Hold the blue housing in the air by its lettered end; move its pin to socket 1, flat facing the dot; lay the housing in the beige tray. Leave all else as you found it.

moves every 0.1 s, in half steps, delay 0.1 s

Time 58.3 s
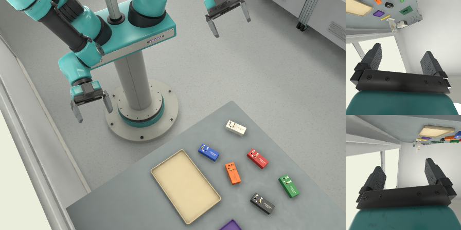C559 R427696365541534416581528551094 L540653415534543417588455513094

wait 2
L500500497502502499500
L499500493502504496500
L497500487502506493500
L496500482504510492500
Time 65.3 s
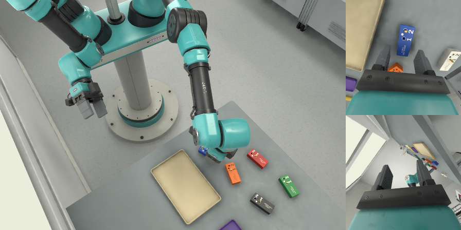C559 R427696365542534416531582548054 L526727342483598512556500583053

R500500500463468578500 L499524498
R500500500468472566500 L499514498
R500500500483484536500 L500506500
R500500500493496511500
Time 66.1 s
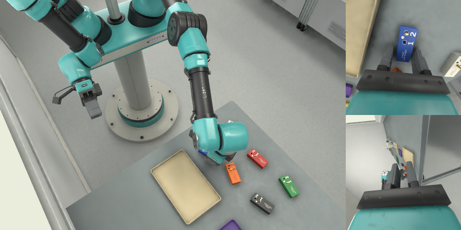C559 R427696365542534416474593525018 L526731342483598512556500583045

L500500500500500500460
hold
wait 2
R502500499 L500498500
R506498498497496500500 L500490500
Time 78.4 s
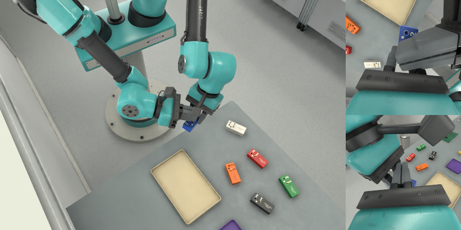C559 R511682355596525490493488401001 L510696361470592474419490558029

R500506500
hold
hold
hold
R497504500
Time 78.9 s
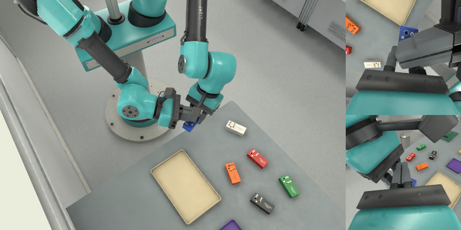C559 R511682355596525490493488401001 L510696361470592474419490558029

R497508500
R499510498502502499500
R498514497503502498500
R498516497503500498500
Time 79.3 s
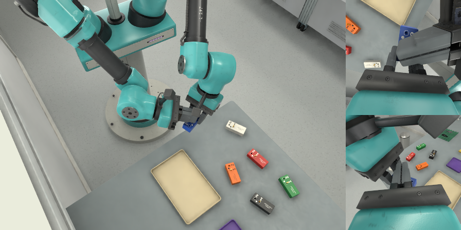C559 R511684355596524489492489401001 L510696361470592474419490558029

R498516497505500496500
R498514497
R498514497
L501490502
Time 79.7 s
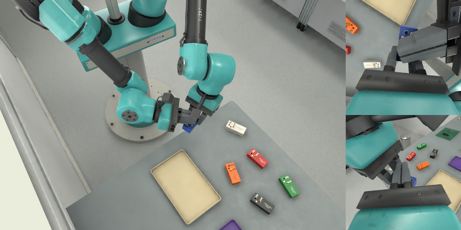C559 R510686355597522490492492401001 L510697360471592475419490558029

hold
R500502500498500504500
R501496502494500505500
R501496502495500504500
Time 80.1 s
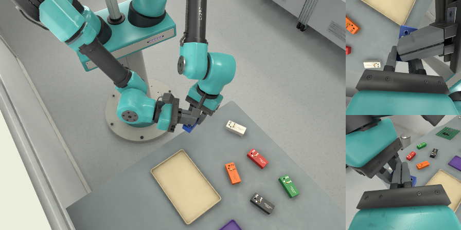C559 R510686355597524490492490401001 L510696361470592474419490558029

hold
hold
R500498500
R501496502
hold
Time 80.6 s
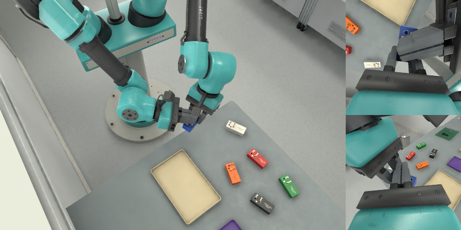C559 R510685355596524490492489401001 L510696361470592474419490558029

R500498500500500503500
R500500500
R500502500500500500512
hold
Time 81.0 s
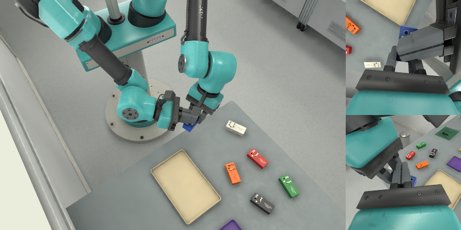C559 R510685355596525490492489401001 L510695361470592474419490558029

hold
hold
hold
hold
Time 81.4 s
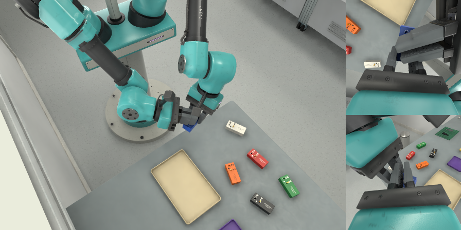C559 R510686355596525490492489401012 L510696361470592474419490558029

R499500498
R493496501
R486492501
R475486504
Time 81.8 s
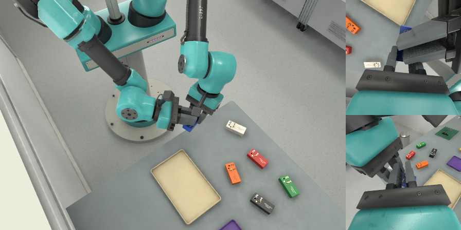C559 R509685355596525490492489401013 L510696361470592474419490558029

R467482503
R470482504
R480488503
R491496502
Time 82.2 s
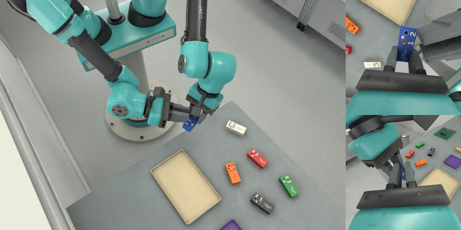C559 R503681356596525489492489401013 L510696361470592474419490558029

hold
hold
hold
R491498502 L497506490502496499500
R478496505 L491512476503492498500
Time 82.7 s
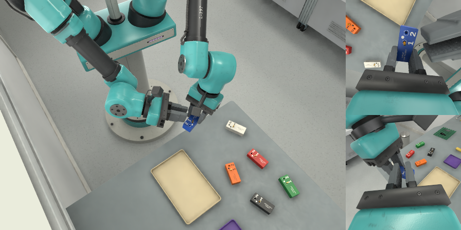C559 R502681356596525490492489401013 L510696361470592474419490558029

R457496506 L484524454505488493500
R438496509 L479534435505482491500
R418492509 L471542421507476489500
R410490512 L470544414508474488500
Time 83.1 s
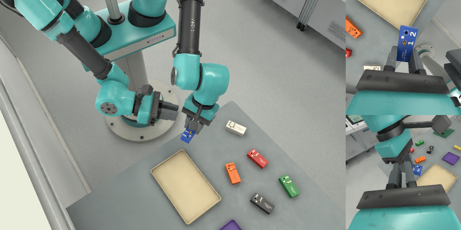C559 R493680357596525489492489401013 L507700351477594475414492550029

R409492514 L469546412508474488500
R409492514500500500540 L470550417506476488500
R406490513500500500540 L477562432504480489500
R406490513500498500540 L482574448504484492500
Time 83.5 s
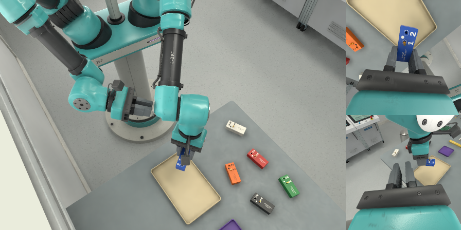C559 R473678360596525489492489401017 L501710333489597478405497532029

R419492513500498500540 L492576473
R429494510500500500535 L498572491
R451494506 L502550499
R470498504 L497530500
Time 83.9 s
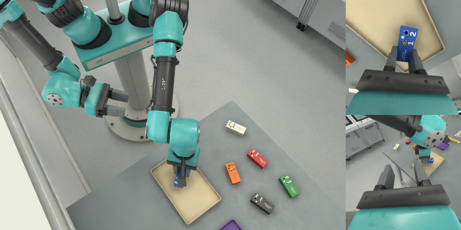C559 R455676363596525489492489401053 L499726326494598479403500526029

R487498503 L500514500
L500508500
hold
hold
L500502500500500500519
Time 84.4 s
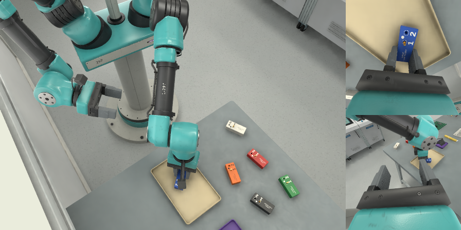C559 R451676364596525489492489401070 L499730326494598479403500526029

L500500500
hold
L500496500
L500490500
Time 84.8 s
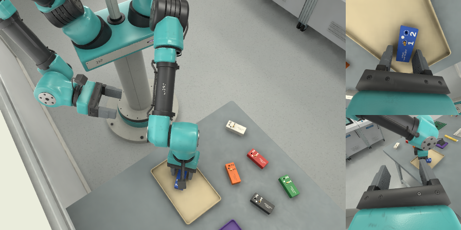C559 R451676364596525489492489401070 L499730326495598479403500526048

L500478500
L500460503
L501444507500500500522
L505432519
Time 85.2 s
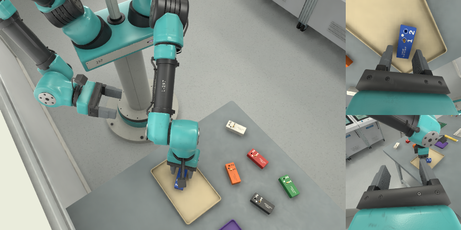C559 R451676364596525489492489401070 L499725326495598479403500526048

L508428527
L507440525
L505466519
L503484510
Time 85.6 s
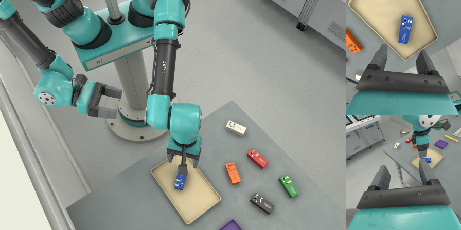C559 R451676364596525489492489401070 L500711331495598479403500526070

L501494502
hold
L500500500
hold
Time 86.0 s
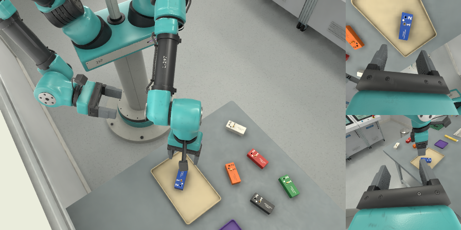C559 R451676364596525489492489401070 L500709332495598479403500526070

hold
hold
hold
hold
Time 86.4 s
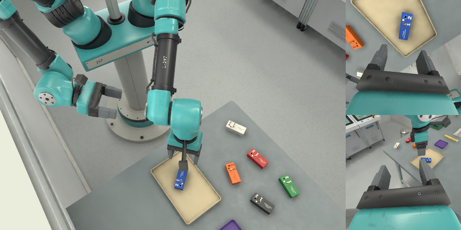C559 R451676364596525489492489401070 L500709332495598479403500526070

hold
hold
hold
hold
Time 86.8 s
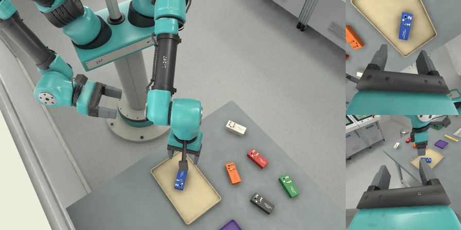C559 R451676364596525489492489401070 L500709332495598479403500526070

done
